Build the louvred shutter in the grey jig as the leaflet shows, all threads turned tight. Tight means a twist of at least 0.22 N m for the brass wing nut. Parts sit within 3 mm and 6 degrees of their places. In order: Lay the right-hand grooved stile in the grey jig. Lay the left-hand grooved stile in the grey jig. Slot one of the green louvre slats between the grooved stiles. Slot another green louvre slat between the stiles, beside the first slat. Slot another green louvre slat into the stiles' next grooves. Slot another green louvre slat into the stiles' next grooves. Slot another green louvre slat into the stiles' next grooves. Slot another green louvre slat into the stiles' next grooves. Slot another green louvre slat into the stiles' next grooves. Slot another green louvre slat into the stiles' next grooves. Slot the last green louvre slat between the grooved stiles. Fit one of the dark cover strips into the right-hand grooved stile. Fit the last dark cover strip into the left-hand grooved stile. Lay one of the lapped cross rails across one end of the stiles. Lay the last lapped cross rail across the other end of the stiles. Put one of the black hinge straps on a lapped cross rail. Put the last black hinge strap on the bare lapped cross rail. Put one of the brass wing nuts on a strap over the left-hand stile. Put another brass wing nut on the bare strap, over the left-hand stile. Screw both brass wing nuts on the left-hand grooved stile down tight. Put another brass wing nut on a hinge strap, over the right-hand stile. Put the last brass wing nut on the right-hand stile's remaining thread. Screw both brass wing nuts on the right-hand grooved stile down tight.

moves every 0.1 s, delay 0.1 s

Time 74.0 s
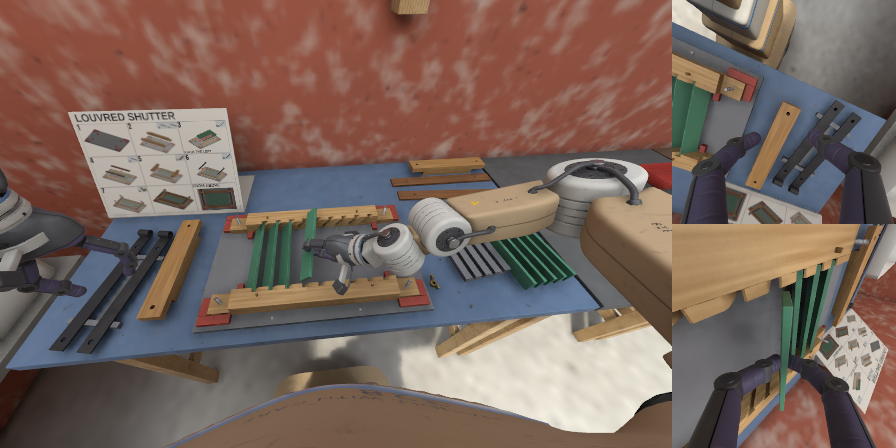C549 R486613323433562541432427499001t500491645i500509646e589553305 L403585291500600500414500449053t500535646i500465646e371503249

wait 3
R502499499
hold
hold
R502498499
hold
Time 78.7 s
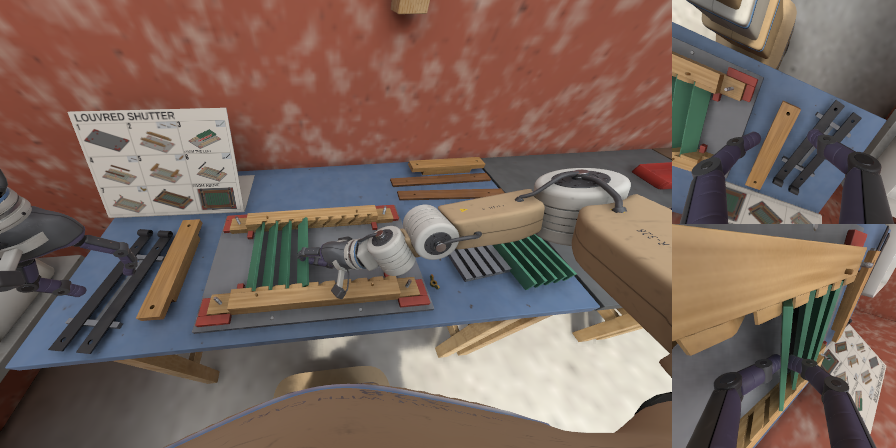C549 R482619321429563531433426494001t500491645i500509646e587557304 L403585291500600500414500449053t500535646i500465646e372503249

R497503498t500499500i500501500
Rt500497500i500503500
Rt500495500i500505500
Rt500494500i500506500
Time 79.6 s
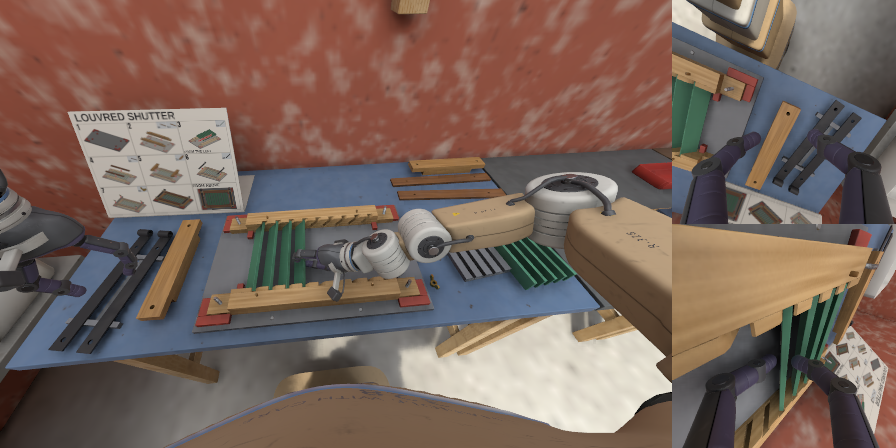C549 R481621321429563531433426494016t500483646i500516647e585559304 L403585291500600500414500449053t500535646i500465646e372503249

R514483500t500499500i500501500
R516472500e514475503
R518466500499499498500e513469503
R533475500497498494500e523466499
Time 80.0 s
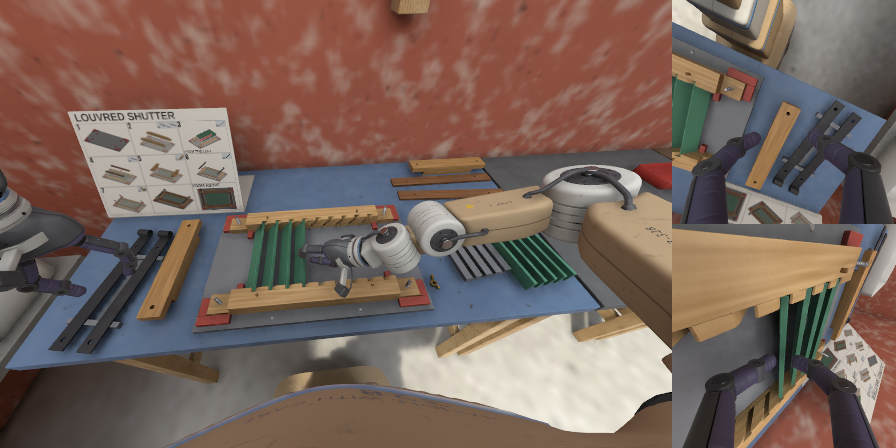C549 R486613321429563531433426494018t500483646i500517647e591550305 L403585291500600500414500449053t500535646i500465646e371503249

R550488500496497491500
R560497501495496489500
R564499501495495487500
R563499500495495487500
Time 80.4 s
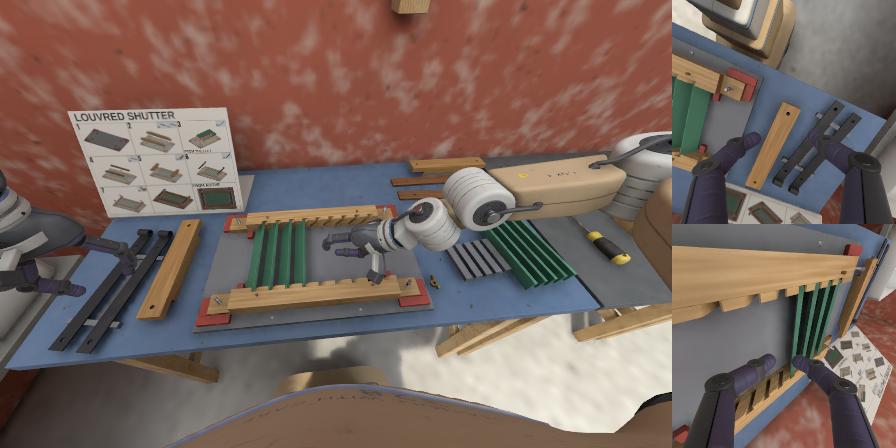C549 R503608321435571526425434495018t500482646i500517647e602541301 L403585291500600500414500449053t500535646i500465646e372503249

R564499500496496487500e531479480
R563499500496496487500e529480479
R562500501496495487500e524484480
R563500501495495487500e520487481
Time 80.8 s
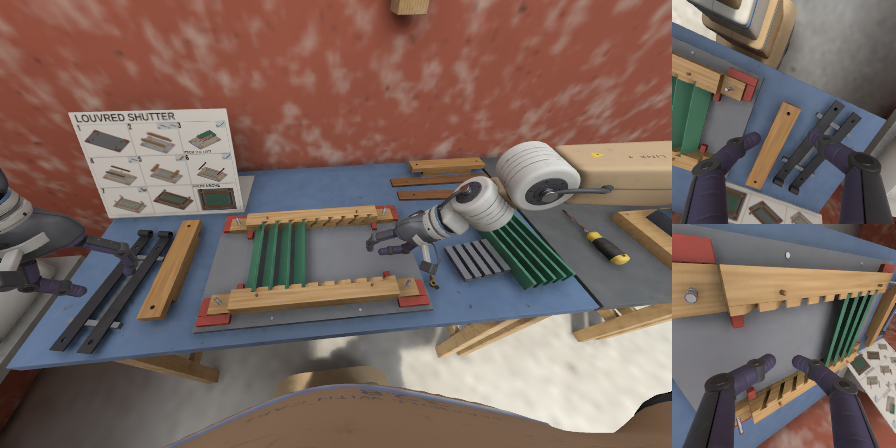C549 R531609321448584517414449493018t500482646i500517647e618532290 L403585291500600500414500449053t500535646i500465646e371503249

R563499501495496487500e517489482
R564499501496496487500e514490483
R563501500497496487500e511492485
R563499500497496487500
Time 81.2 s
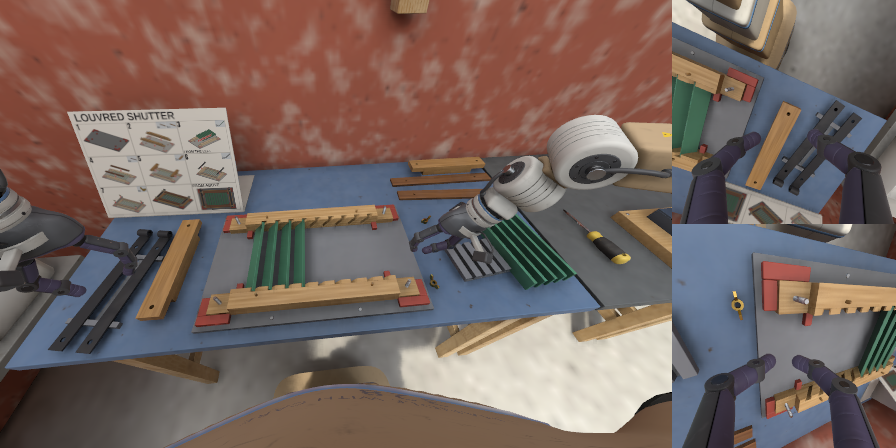C549 R557609322463592510407463490018t500482646i500517647e625528282 L403584291500600500414500449053t500535646i500465646e371503249

R564499500497496486500
R564499500497495486500
R563500500497495486500
R563500500497496486500
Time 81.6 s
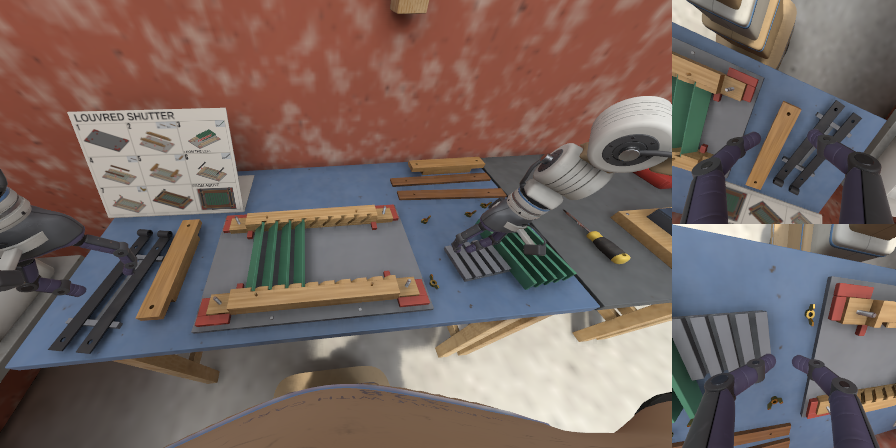C549 R580609322477597505404478486018t500482646i500517647e628527278 L403584291500600500414500449053t500535646i500465646e371503249

R560499500498496487500
R554499500498496488500e500496499
R543499500499497490500e499495500
R528499499499498493500
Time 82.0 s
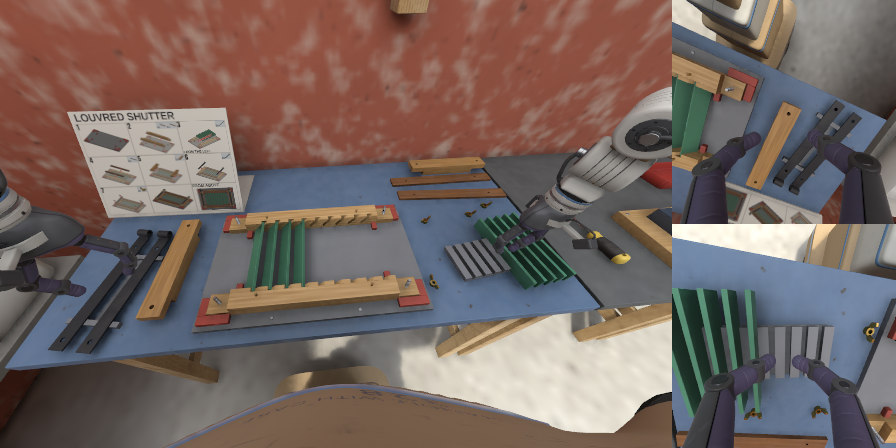C549 R606610322494600501402495480018t500482646i500517647e630526275 L403585291500600500414500449053t500535646i500465646e371503249

R516499499500499495500
R507499499
hold
hold
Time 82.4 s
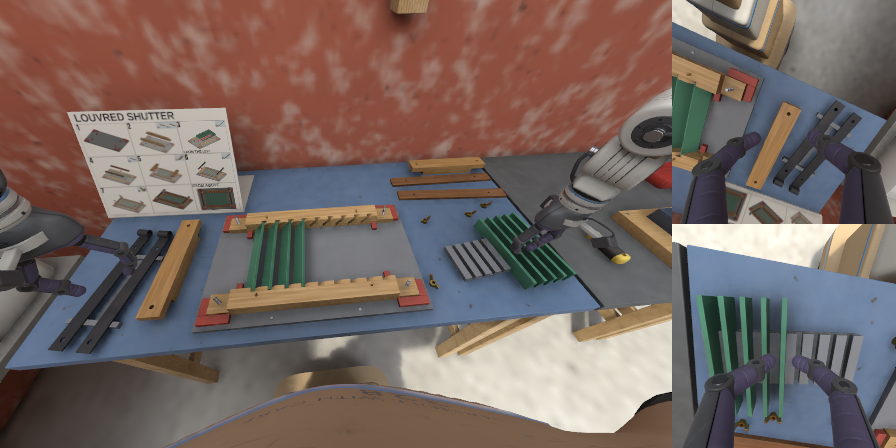C549 R613610322500600500402500479018t500482646i500517647e630525274 L403584291500600500414500449053t500535646i500465646e371503249

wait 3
R498499499
hold
R498498499
R499498499
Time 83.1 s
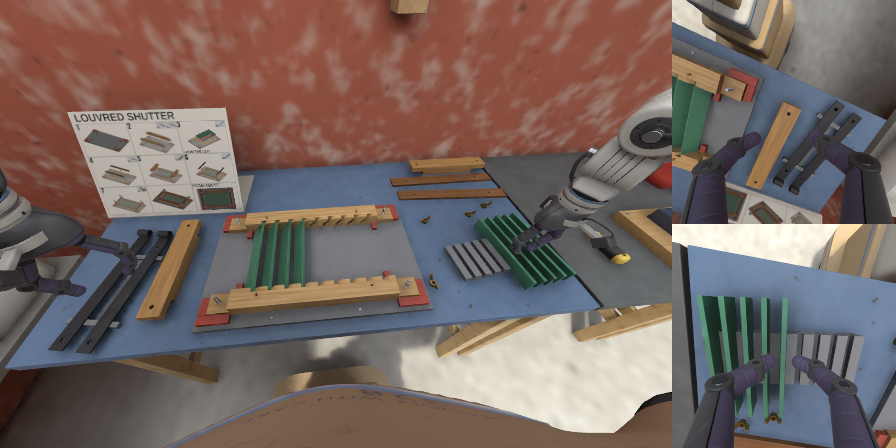C549 R612610322500600500402500479018t500482646i500517647e630525274 L403584291500600500414500449053t500535646i500465646e371503249

hold
hold
R500511499
R501522499
R501525498
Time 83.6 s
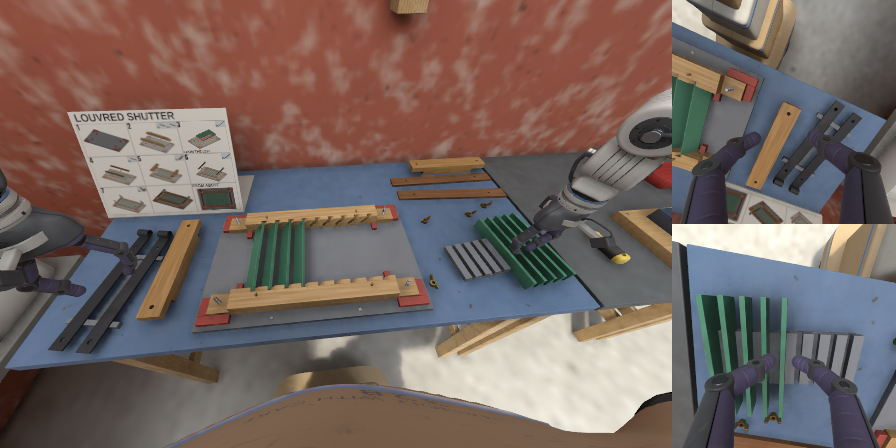C549 R612611322500600500402500479018t500482646i500517647e630526275 L403584291500600500414500449053t500535646i500465646e371503249

R501519499500500500500t500504500i500495500
R500512499
R499507499t500504500i500495500
Rt500504500i500494500
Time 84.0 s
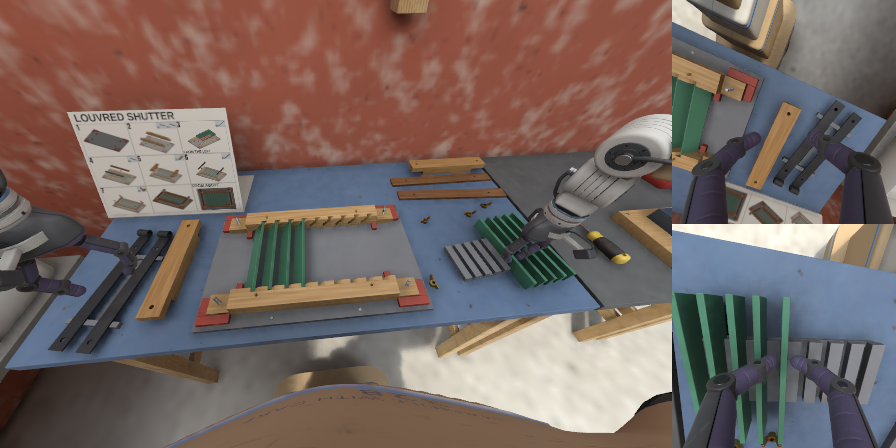C549 R612620322500600500402500479013t500485646i500514647e629529276 L403584291500600500414500449053t500535646i500465646e371503249

Rt500504500i500494500
Rt500504501i500494500
Rt500504499i500493497
Rt500513493i500480489
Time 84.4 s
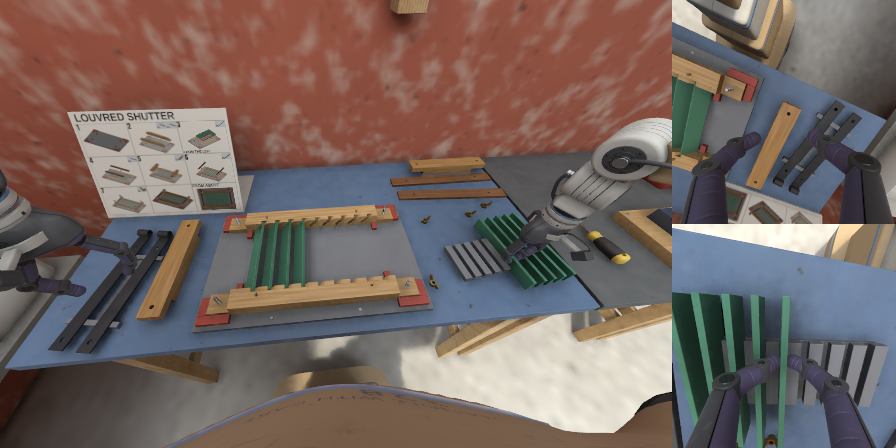C549 R612621322500600500402500479005t500488647i500510648e630530276 L403584291500600500414500449053t500535646i500465646e371503249

Rt500521487i500469480
R500496498t500523486i500467478
R500484499t500523487i500467478
R499470499
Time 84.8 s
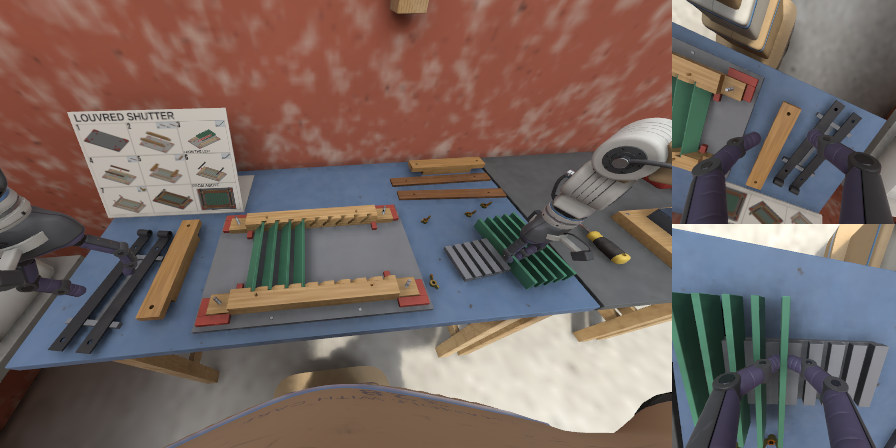C549 R612621322500600500402500479002t500490645i500508646e630530276 L403584291500600500414500449053t500535646i500465646e371503249

R495461499
R489460499500500501500e495479501
R474473500499501505500e492481506
R458487500498502509500e490489511
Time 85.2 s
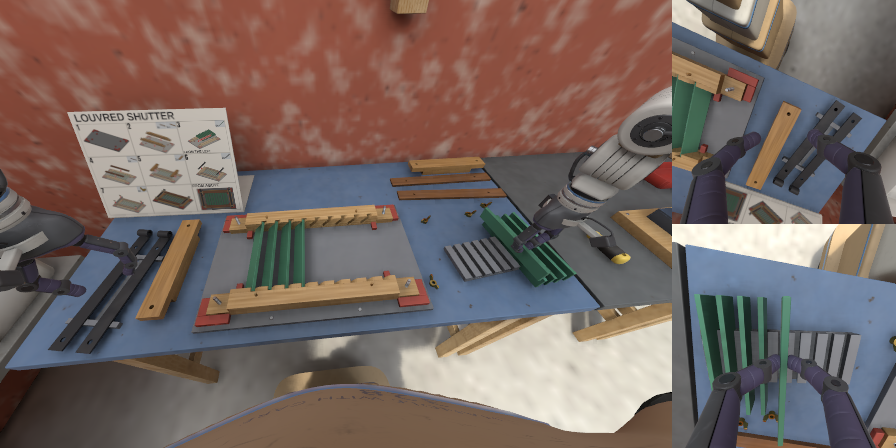C549 R609606322499600500402499479001t500490645i500508646e629522275 L403584291500600500414500449053t500535646i500465646e371503249

R448497499497502510500e490498514
R445500498498502511500e489500514
R444500498498502512500
R444500499498502512500
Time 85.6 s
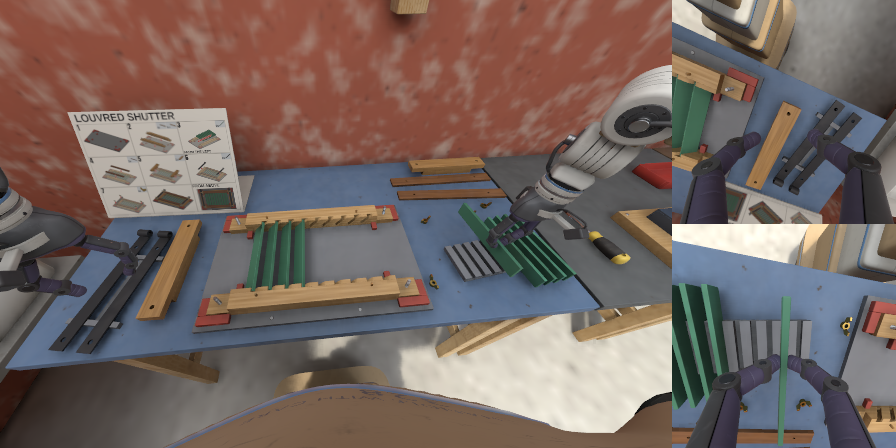C549 R591605322487599498403487482001t500490645i500508646e626521279 L403585291500600500414500449053t500535646i500465646e371503249

R445500499498501512500
R444500499499501512500
R444500499499502512500
R445500499499502512500
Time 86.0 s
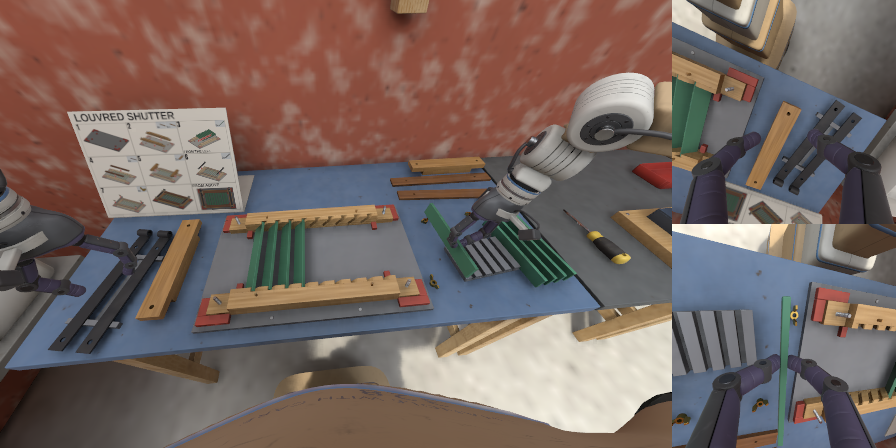C549 R565605322469595496406469485001t500490645i500508646e620524286 L403584291500600500414500449053t500535646i500465646e371503249

R445500499499502512500
R443500499499502512500
R443500499499502512500
R443500499499502512500
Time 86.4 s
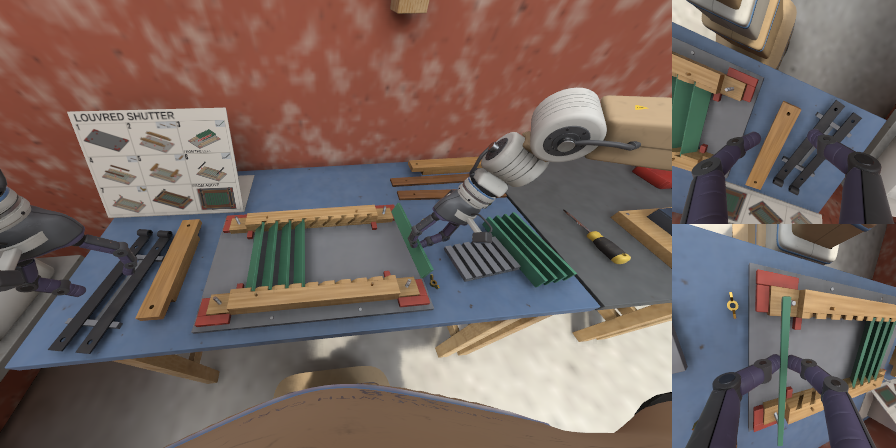C549 R545605322457590495411457488001t500490645i500508646e616527291 L403584291500600500414500449053t500535646i500465646e371503249

R444501499499502512500e480513517
R444501499499502512500e478514517
R445500500500503512500e477516515
R446500500500503512500e476520514
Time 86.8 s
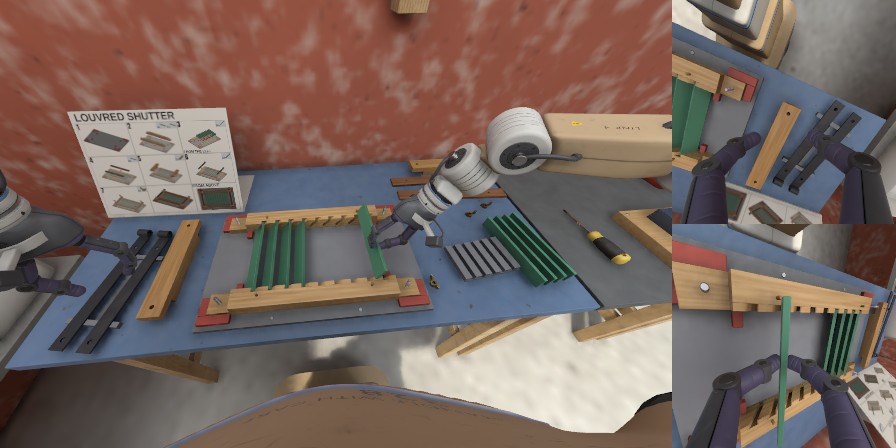C549 R521606322443582494418443491001t500490645i500508646e607532298 L403584291500600500414500449053t500535646i500465646e371503249

R447502499500502512500e474520513
R453504499500502511500
R469509500
R488512500
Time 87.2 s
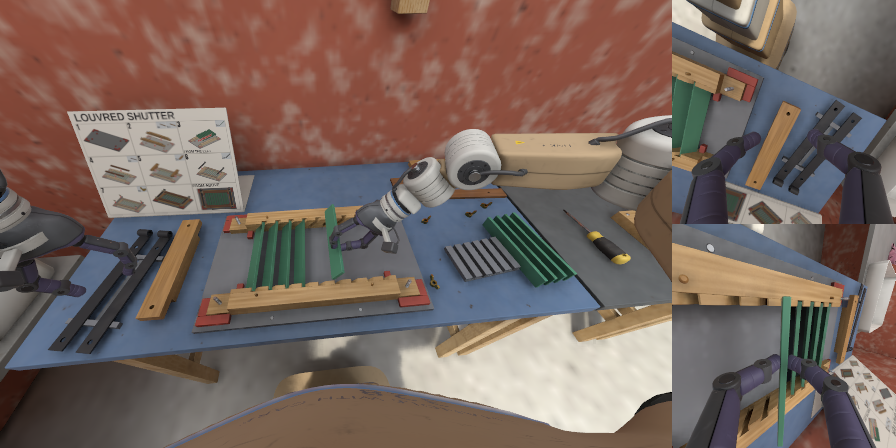C549 R498607322431572495428430494001t500490645i500508646e595541304 L403585291500600500414500449053t500535646i500465646e372503249

R499510500
R501505499
hold
hold
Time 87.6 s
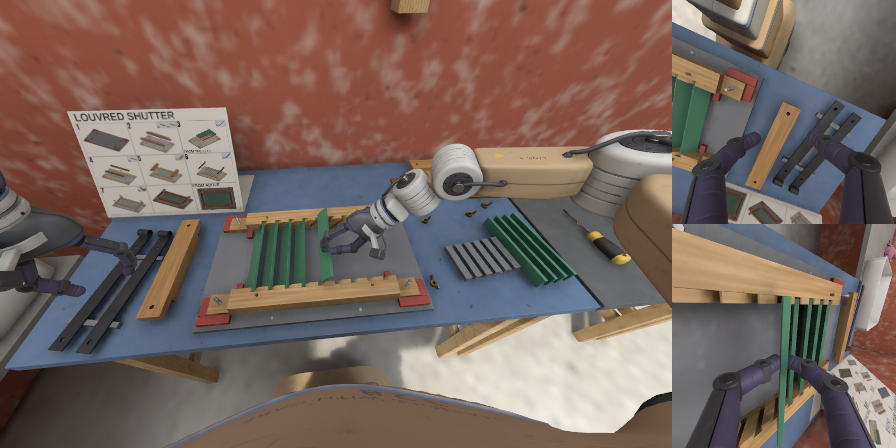C549 R496611323430571496429430494001t500490645i500508646e594543304 L403584291500600500414500449053t500535646i500465646e371503249

R501499499500500501500
hold
hold
hold
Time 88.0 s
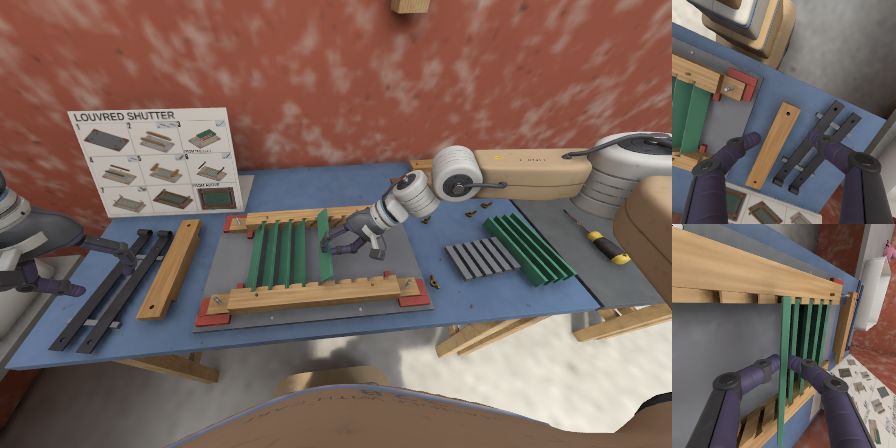C549 R496611323429571496430429494001t500490645i500508646e595544304 L403585291500600500414500449053t500535646i500465646e371503249

hold
R502499499
hold
R502499499
hold
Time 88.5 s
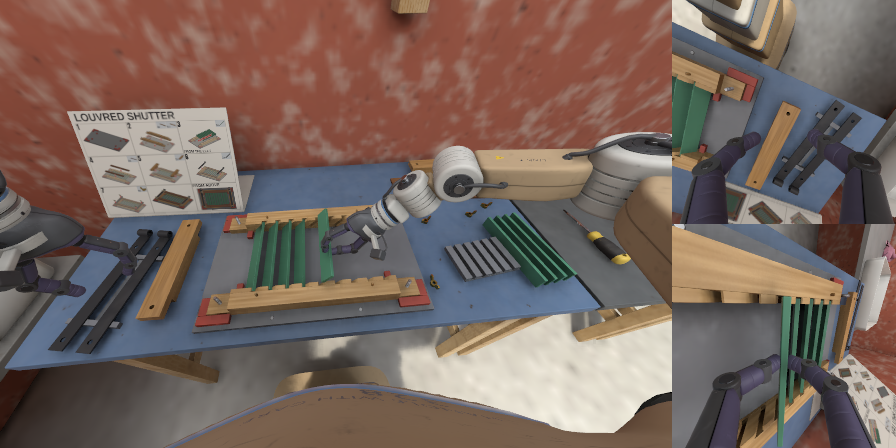C549 R497611323429571496430429494001t500490645i500508646e595544304 L403585291500600500414500449053t500535646i500465646e371503249

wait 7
R501501499500500501500
R501503499501500502500
R501505498501500503500
R501505498
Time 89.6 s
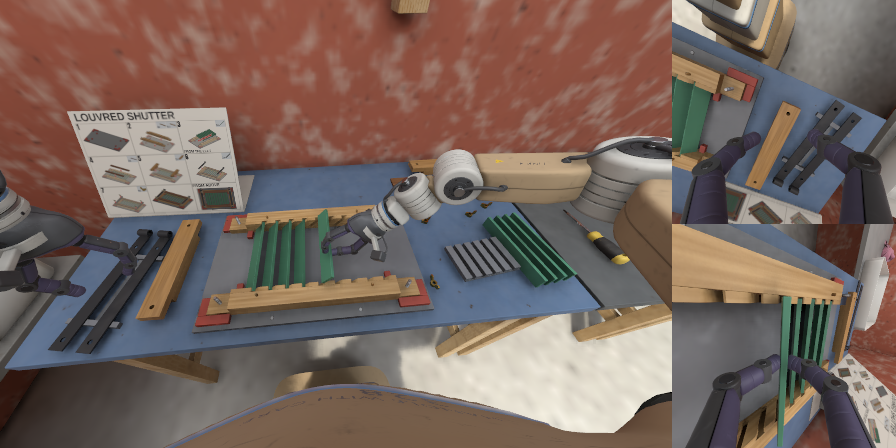C549 R497612323428570496431428493001t500490645i500508646e596545304 L403585291500600500414500449053t500535646i500465646e371503249

R499505499500500502500
R498504499
R498503499
R499501498
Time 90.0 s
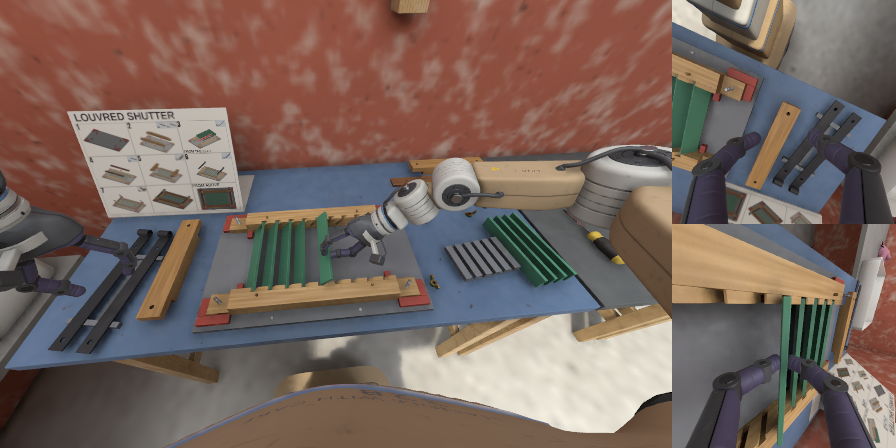C549 R496615323427568496432427493001t500490645i500508646e596547303 L403585291500600500414500449053t500535646i500465646e371503249

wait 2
R501499499
hold
R500500499
R495505499
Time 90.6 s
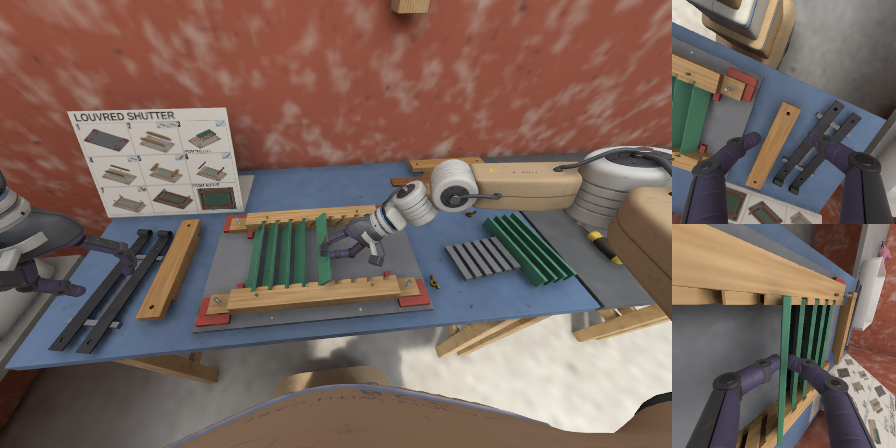C549 R496615322427568496432427493001t500490645i500508646e595548303 L403585291500600500414500449053t500535646i500465646e371503249

R489510498
R488512498
R490510498t500517491i500474485
R493506498t500506498i500490496
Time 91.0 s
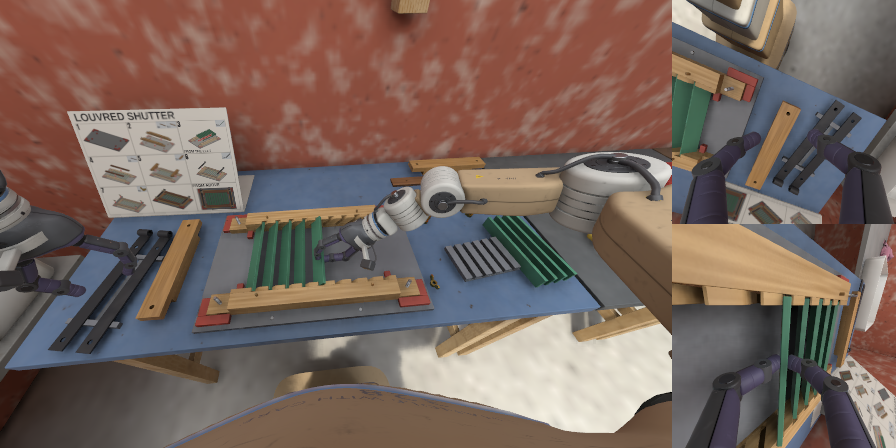C549 R491619322427568496432427493001t500490645i500508646e592551304 L403585291500600500414500449053t500535646i500465646e372503249

R496503498t500499500i500501500
Rt500497500i500503500
Rt500496500i500505500
hold
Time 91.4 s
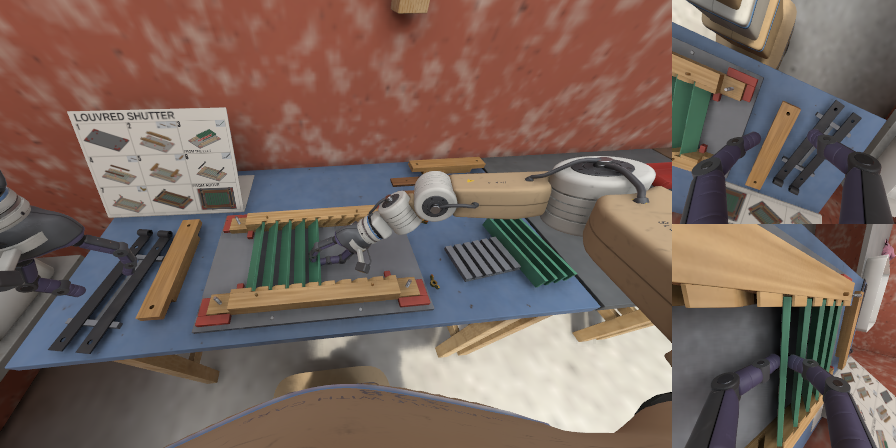C549 R489621322427568496432427493007t500487645i500511647e589552305 L403585291500600500414500449053t500535646i500465646e371503249

Rt500498500i500504500
Ri500503500
Rt500499500
R502497499
R508490500
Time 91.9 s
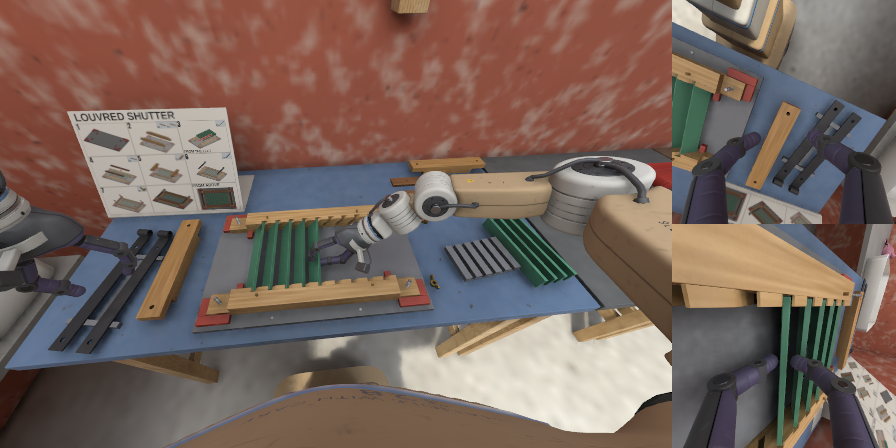C549 R490621322427568496432427493015t500485646i500516647e590552304 L403585291500600500414500449053t500535646i500465646e372503249

R515482500t500498500i500501500
R520471500500500499500
R524466500500499497500i500501500e517470498
R539475500500498493500e522469494
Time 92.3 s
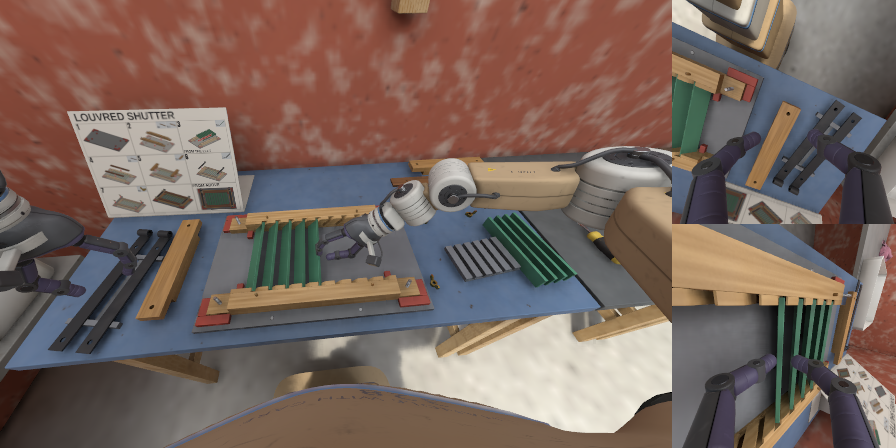C549 R497611322428569496431428493017t500483646i500516647e596545303 L403584291500600500414500449053t500535646i500465646e371503249

R556489500501498489500
R567497500501498487500
R568499500501498487500
R569499500501498487500
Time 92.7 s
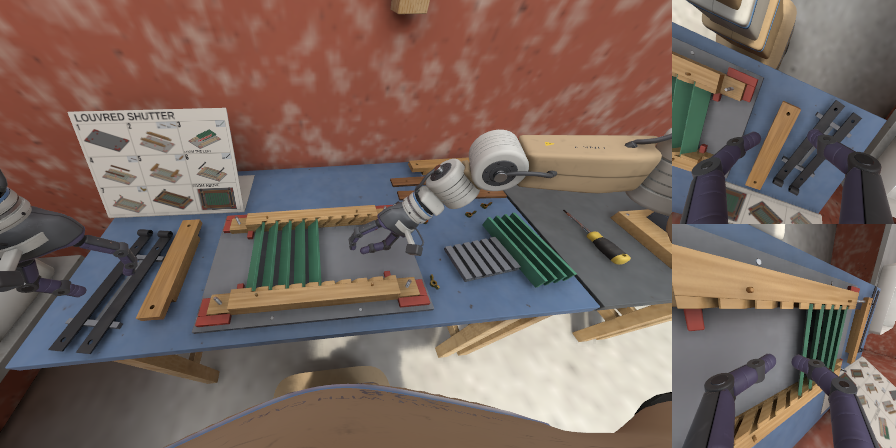C549 R518609322438579496422438491018t500483646i500517647e606538299 L403585291500600500414500449053t500535646i500465646e371503249

R567500500500497487500e523482484
R568499500500497486500e519482484
R566499501501498486500e518484484
R567499500502498486500
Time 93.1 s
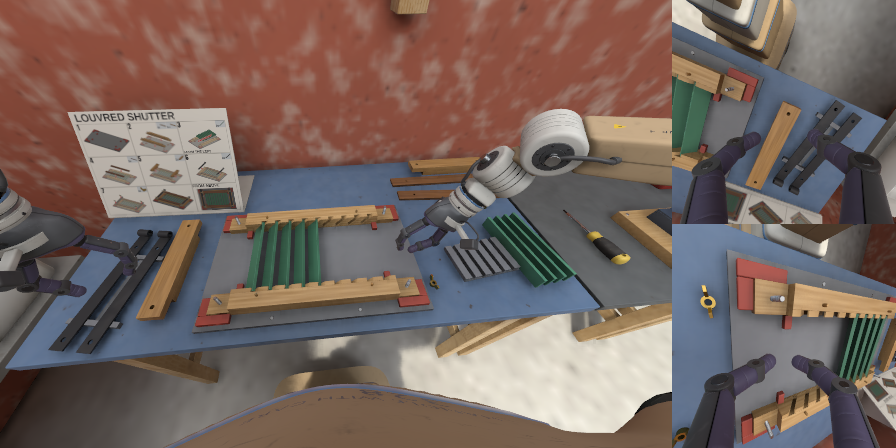C549 R549609323455589495412455488018t500483646i500517647e619529289 L403585291500600500414500449053t500535646i500465646e371503249

R568500500502497486500
R567500500501497487500
R568500500501498486500
R567499500501498486500e509492488
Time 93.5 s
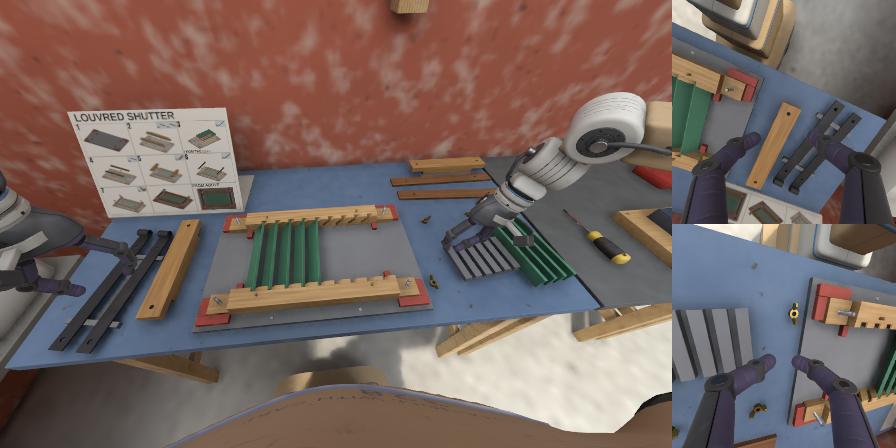C549 R577609323472596496406472484018t500483646i500517647e625526282 L403584291500600500414500449053t500535646i500465646e371503249

R568499500502498486500e507493489
R567499500502498486500e507496490
R567500500502498486500e506498491
R558500500502498488500
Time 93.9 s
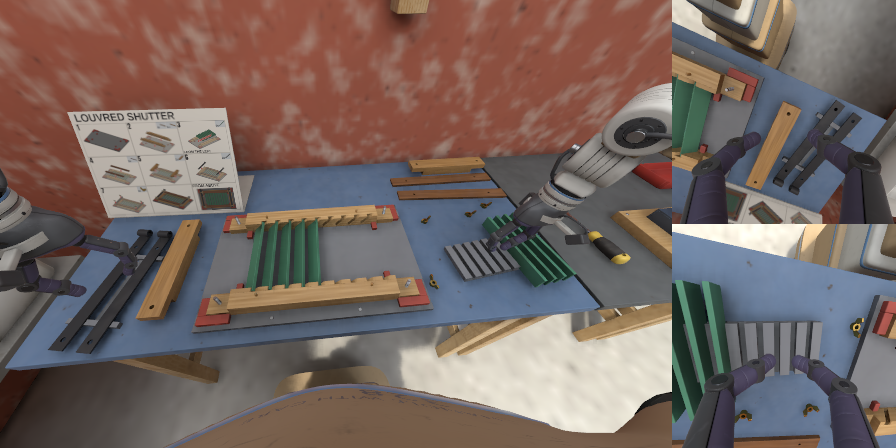C549 R605610323489599498402489481018t500483646i500517647e629525276 L403585291500600500414500449053t500535646i500465646e371503249

R545499500502498490500
R530498499501499492500
R518499499
R508499499500500497500
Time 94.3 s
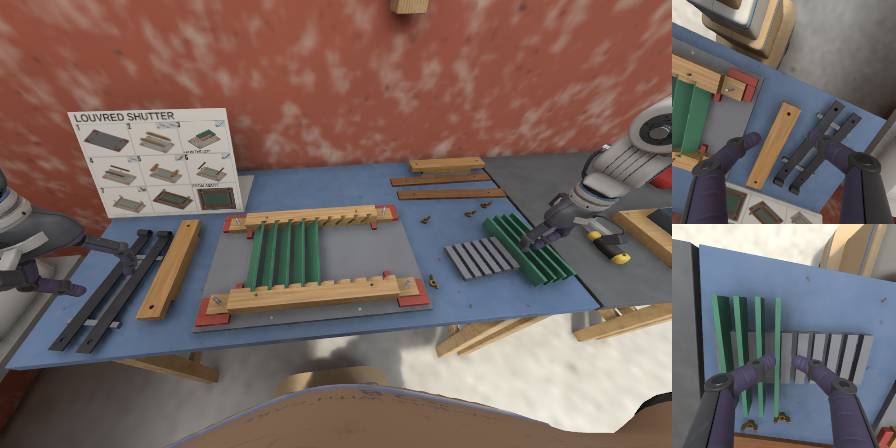C549 R618610323498600500402498479018t500483646i500517647e630525274 L403584291500600500414500449053t500535646i500465646e371503249

hold
hold
hold
hold
hold
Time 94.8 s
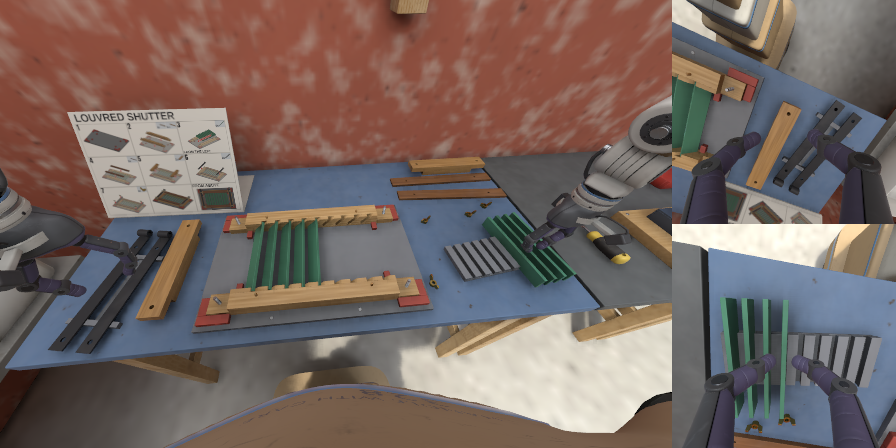C549 R620610323500600500402500479018t500483646i500517647e630525274 L403585291500600500414500449053t500535646i500465646e371503249

R498498500
hold
hold
hold
R499511499
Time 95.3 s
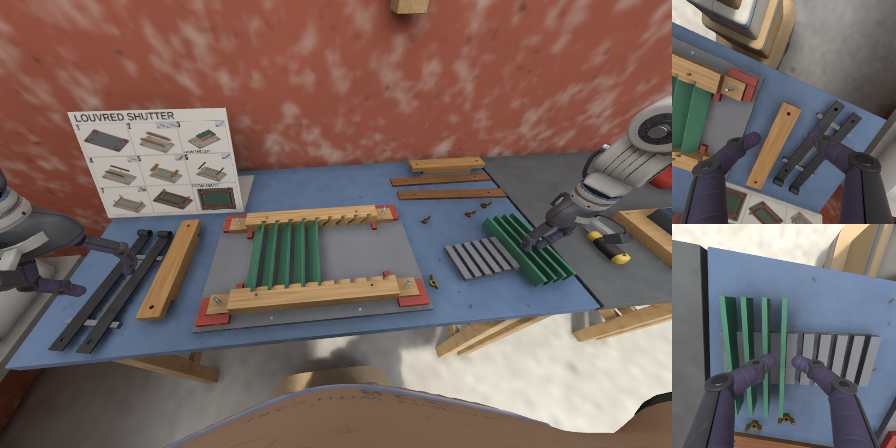C549 R619610324500600500402500479018t500483646i500517647e630525274 L403585291500600500414500449053t500535646i500465646e371503249

R499522499
R500524499500499500500
R500519500t500504501i500495500
R500512499501500500500
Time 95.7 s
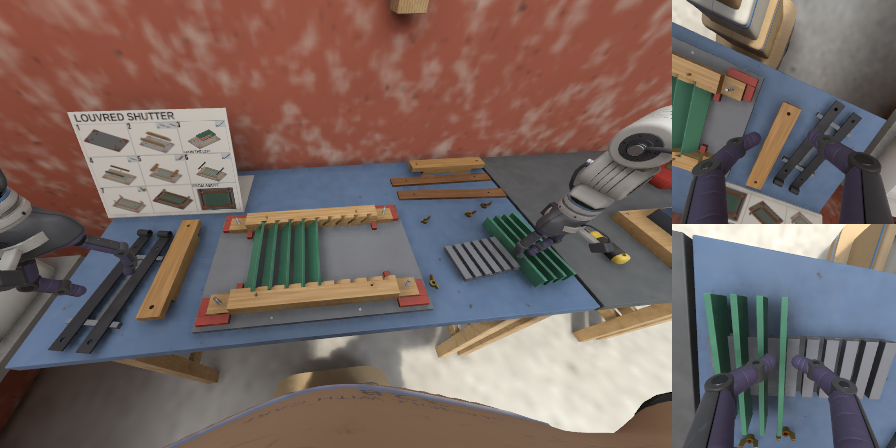C549 R619619324500600499402500478017t500483646i500516647e629528276 L403585291500600500414500449053t500535646i500465646e371503249

R500507499t500504500i500495500
Rt500506500i500495500
Rt500506500i500495500
Rt500505500i500495500
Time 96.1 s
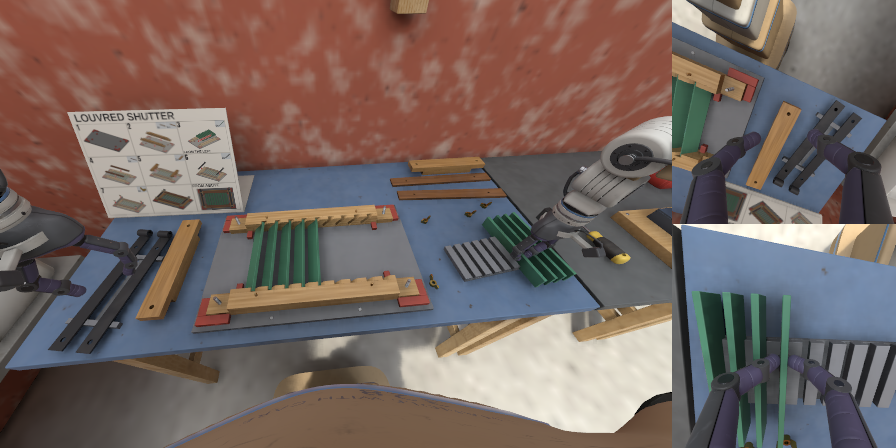C549 R619621324500600500402500479006t500489647i500511647e630529276 L403584291500600500414500449053t500535646i500465646e371503249

Rt500504498i500492497
Rt500513493i500478489
Rt500521487i500467479
R499496498t500523486i500466477
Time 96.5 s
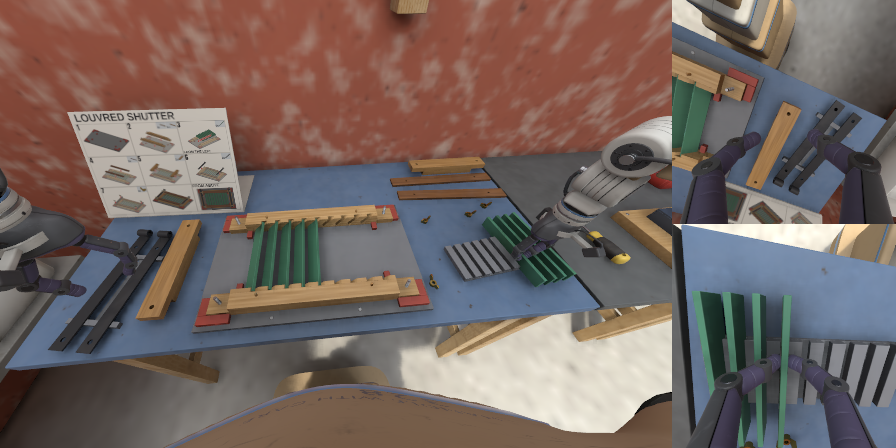C549 R619621324500600500402500479003t500490646i500510647e630529276 L403585291500600500414500449053t500535646i500465646e371503249

R499484499t500523487i500465478
R499470499
R496462499
R491461499499500501500e496482501
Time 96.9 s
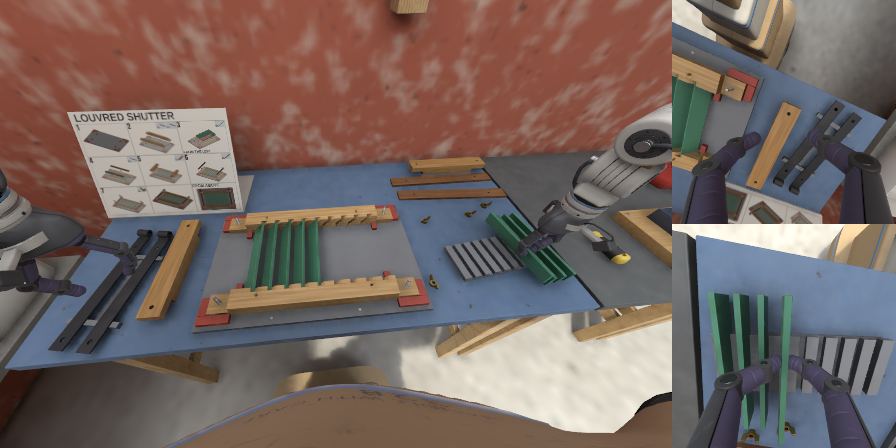C549 R619611324500600500402500479001t500491645i500509646e630526274 L403584291500600500414500449053t500535646i500465646e371503249

R475473500499501504500e493485506
R459487499498502508500
R449496498498502511500
R446499498498502512500
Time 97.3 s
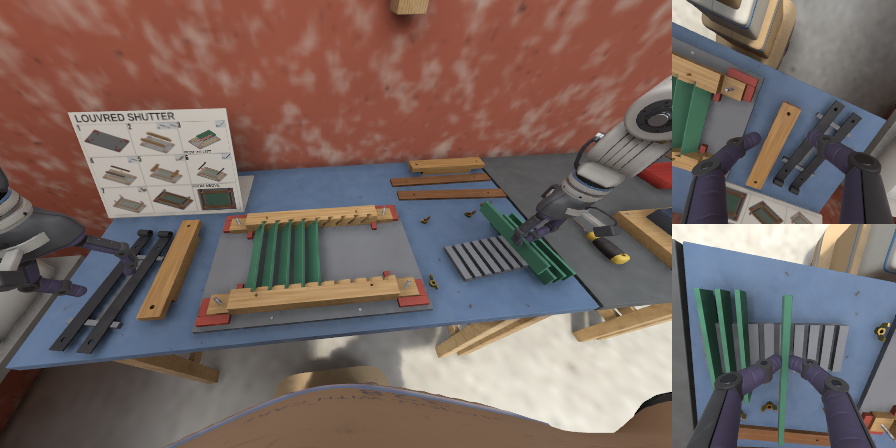C549 R605605324491600498402491481001t500491645i500509646e628523276 L403585291500600500414500449053t500535646i500465646e371503249

R444500498498502512500
R444500498498502512500
R445500499498502512500
R445500499498502512500e490503513
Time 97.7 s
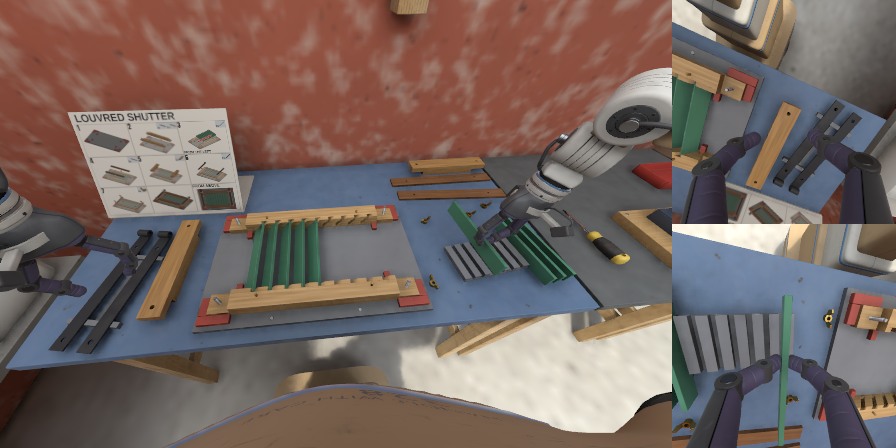C549 R582605324475597496405475484001t500491645i500509646e625524281 L403585291500600500414500449053t500535646i500465646e371503249

R445500498498502512500e489502513
R445500498499502512500
R445500498499502512500
R445501498499502512500
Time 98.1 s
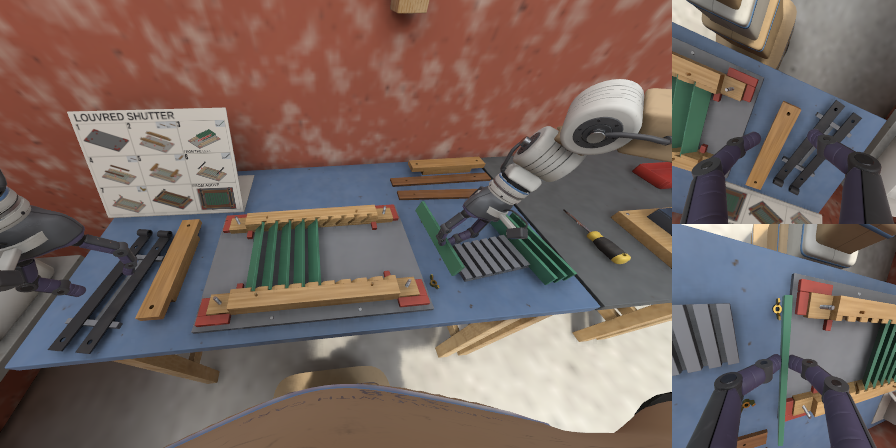C549 R562605324463593495408462487001t500491645i500509646e622525285 L403584291500600500414500449053t500535646i500465646e371503249

R445501499499502512500
R445500499499502512500
R446500498499502512500
R445501498500502513500e482514514
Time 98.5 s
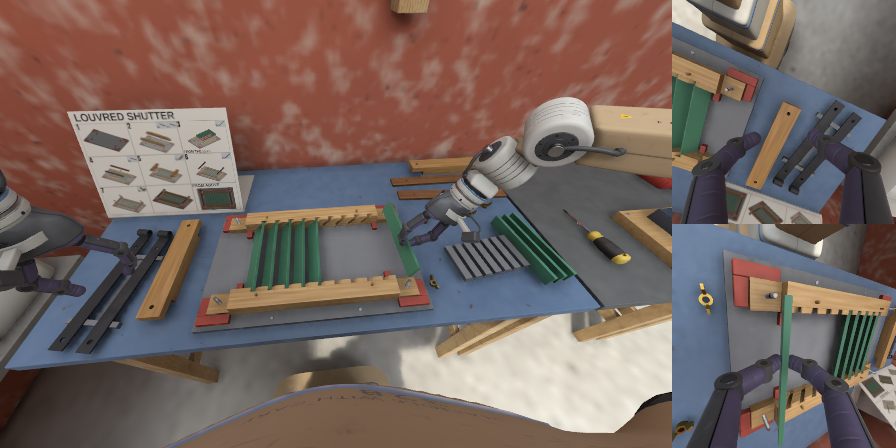C549 R539605324449586494415448490001t500491645i500509646e616529291 L403584291500600500414500449053t500535646i500465646e371503249

R446501499500502512500
R445501499500503512500
R447502499499503512500
R452504498500502511500
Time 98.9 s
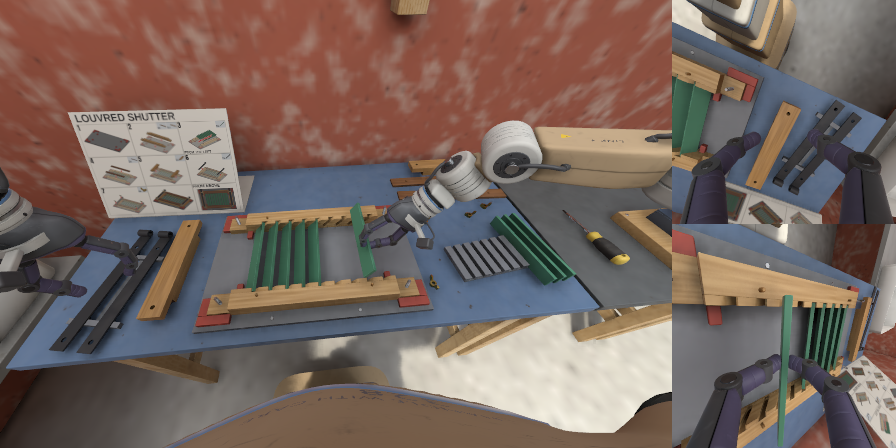C549 R514607324434575495425434493001t500491645i500509646e606538299 L403585291500600500414500449053t500535646i500465646e371503249

R470509499500501507500
R487512499
R499510500
R501505499501501501500
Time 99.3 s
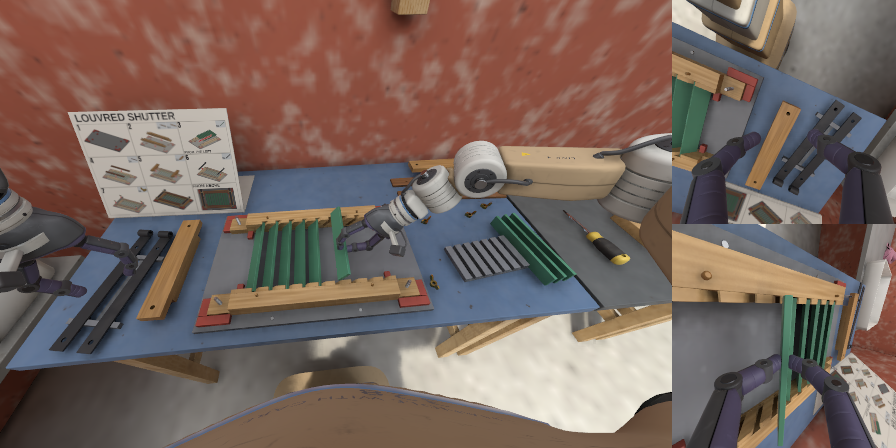C549 R506610323430571495429430494001t500491645i500509646e602543301 L403585291500600500414500449053t500535646i500465646e371503249

hold
R501500499
hold
hold
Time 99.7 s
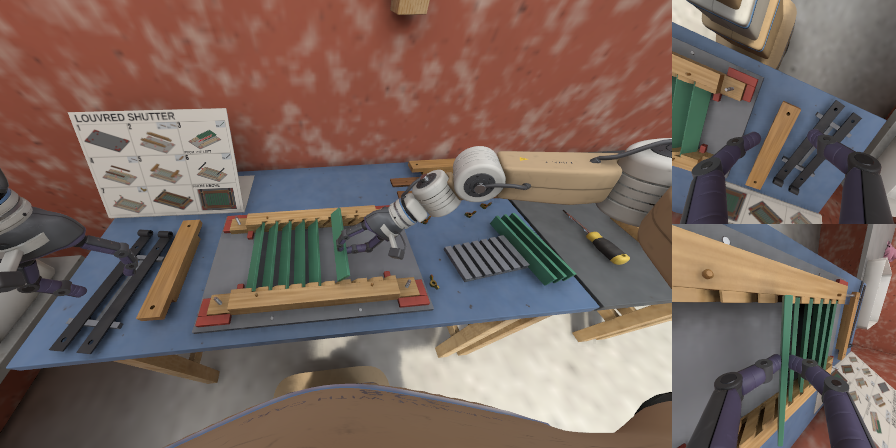C549 R506611324429571496429429494001t500491645i500509646e602544301 L403585291500600500414500449053t500535646i500465646e371503249

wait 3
R502498498
hold
Rt500522488i500465477
R501499499
hold
hold
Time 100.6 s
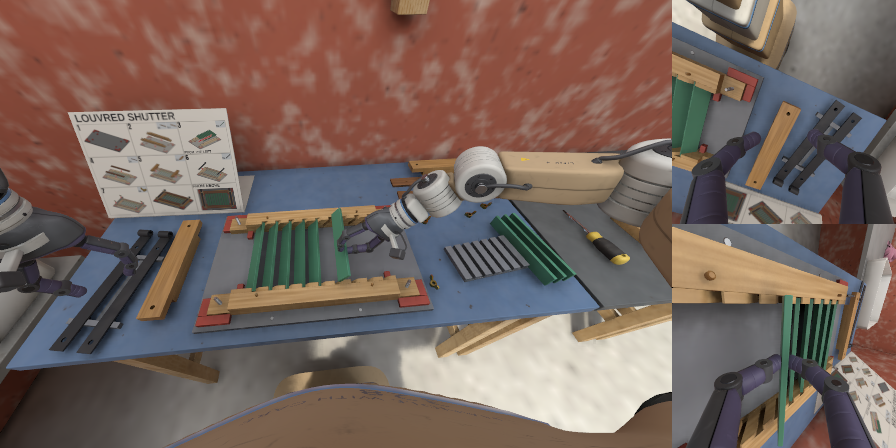C549 R506612323429571496429429494001t500491645i500509646e603544301 L403585291500600500414500449053t500535646i500465646e371503249

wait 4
R501501499500500502500
R501504499500500503500
R501506500500500503500
R501506500500500503500
